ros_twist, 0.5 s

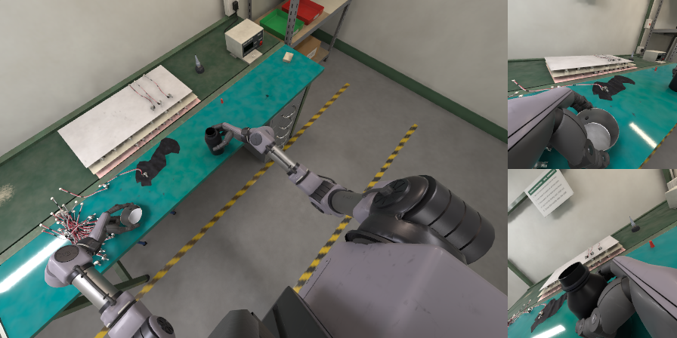R 588 -203 78, 32 88 -34, 94 -34 0, 58, tips 15 9 124, 24 81 126, 5 83 125, -14 83 122, -36 83 110. L 595 220 29, -17 -61 -78, -96 26 0, 69, tips 15 -8 124, 25 -94 127, 5 -89 125, -12 -41 58, -27 -38 53. Base. Camera 198 -41 740, 25 -27 -93, -73 -68 0

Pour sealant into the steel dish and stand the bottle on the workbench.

right_twist: {linear: {x: 0.010, y: 0.020, z: 0.076}, angular: {x: -0.05, y: -0.07, z: 0.05}}
right_gripper: {position: 0.043}
right_thumb: {thumb_x: 0.000, thumb_y: 0.000, thumb_z: 0.000}
right_index: {index_x: 0.000, index_y: 0.000, index_z: 0.000}
right_middle: {middle_x: 0.000, middle_y: 0.000, middle_z: 0.000}
right_ring: {ring_x: 0.000, ring_y: 0.000, ring_z: 0.000}
right_little: {little_x: 0.000, little_y: 0.000, little_z: 0.000}
left_twist: {linear: {x: 0.005, y: -0.032, z: 0.041}, angular: {x: 0.00, y: 0.00, z: 0.00}}
left_gripper: {position: 0.054}
left_thumb: {thumb_x: 0.000, thumb_y: 0.000, thumb_z: 0.000}
left_index: {index_x: 0.000, index_y: 0.000, index_z: 0.000}
left_middle: {middle_x: 0.000, middle_y: 0.000, middle_z: 0.000}
left_ring: {ring_x: 0.000, ring_y: -0.002, ring_z: -0.002}
left_little: {little_x: -0.001, little_y: -0.003, little_z: -0.005}
cmd_vel: {linear: {x: 0.000, y: 0.000}, angular: {z: 0.000}}
